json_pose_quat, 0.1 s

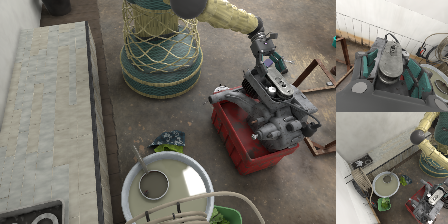R 611 360 488, 94 5 -35, 6 -100 1, 78. Camera 1211 -259 1193, -57 14 -81, 24 97 0
{"arm": {"position": [0.611, 0.360, 0.488], "rotation": [0.014, -0.820, -0.026, -0.571], "gripper": 0.078}}

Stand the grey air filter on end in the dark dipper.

{"arm": {"gripper": 0.038}}
